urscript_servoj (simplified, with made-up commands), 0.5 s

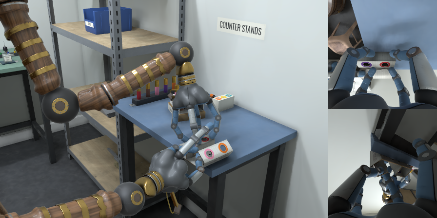R joints 63 20 -108 84 -14 14 -36, 672 113 844, 65 76 0, -71 61 35, 0, tips 0 -7 176, 115 0 177, 0 10 178, -115 0 177. L joints -39 24 59 101 0 -106 -116, 687 223 846, 23 -29 -93, 15 95 -26, 65, tips 0 42 179, 42 0 179, 0 -42 179, -42 0 179. Torso joints 412. Base. Camera 591 -728 1366, -2 91 -40, 100 3 0
right: servoj([1.1014, 0.3569, -1.8788, 1.4671, -0.2428, 0.2503, -0.6368])
right: rq_move(255)
right: set_thumb([0.000, -0.007, 0.176])
right: set_index([0.115, 0.000, 0.177])
right: set_middle([0.000, 0.010, 0.178])
right: set_ring([-0.115, 0.000, 0.177])
left: servoj([-0.6770, 0.4166, 1.0257, 1.7608, 0.0001, -1.8559, -2.0212])
left: rq_move(170)
left: set_thumb([0.000, 0.042, 0.179])
left: set_index([0.042, 0.000, 0.179])
left: set_middle([0.000, -0.042, 0.179])
left: set_ring([-0.042, 0.000, 0.179])
set_torso([0.412])
set_base([0.000, 0.000, 0.0000])

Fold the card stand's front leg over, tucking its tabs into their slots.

right: servoj([1.1316, 0.2873, -1.8575, 1.4358, -0.4750, 0.2788, -0.9535])
right: set_thumb([-0.002, -0.001, 0.173])
right: set_index([0.115, 0.000, 0.178])
right: set_middle([0.004, -0.016, 0.159])
left: servoj([-0.6765, 0.4132, 1.0181, 1.7412, -0.0236, -1.8435, -2.0173])
left: rq_move(175)
left: set_thumb([0.000, 0.043, 0.179])
left: set_index([0.043, 0.000, 0.179])
left: set_middle([0.003, -0.039, 0.179])
left: set_ring([-0.042, 0.004, 0.180])
set_base([0.000, 0.000, 0.0002])
